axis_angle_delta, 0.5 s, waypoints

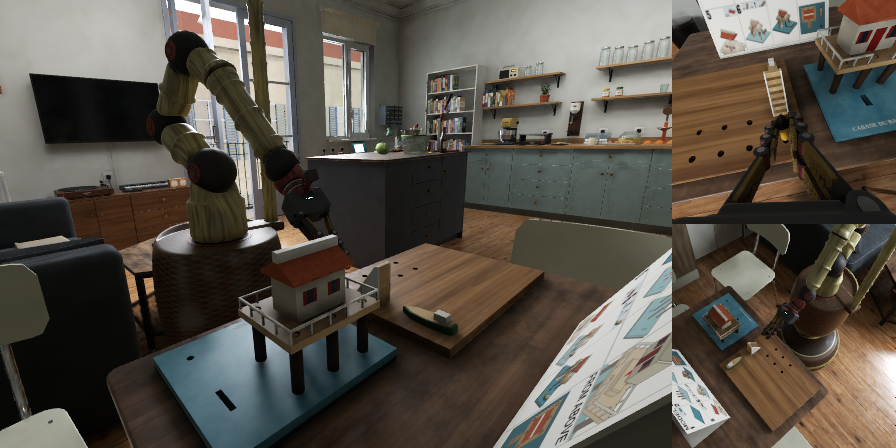R 482 103 820, 76 3 -65, -1 -100 -7, 14. Camera 1006 -272 1062, -79 56 -25, 58 81 -3

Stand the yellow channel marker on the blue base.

position: 3.9 -18.7 1.3; rotation: -0.55 0.51 -0.67 0.9; gripper: 0.9
